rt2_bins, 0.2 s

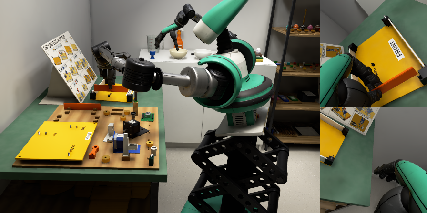R 462 -258 1051, 0 0 -100, 99 10 0, 96, tips 15 -12 123, 21 106 124, 4 106 125, -13 107 122, -28 104 102. L 578 129 929, 3 -4 -100, -36 93 -4, 0, tips 15 -40 124, 24 -53 126, 7 -54 125, -10 -43 56, -22 -42 51. Base. Camera -142 1264 1378, 35 -85 -38, -92 -40 3

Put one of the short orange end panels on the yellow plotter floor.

0 128 128 128 128 128 128 0 128 128 128 128 128 128 128 128 128 128 128 128 128 128 128 128 128 127 130 129 127 255 128 128 128 128 128 128 128 128 128 128 128 128 128 128 128 128 128 128
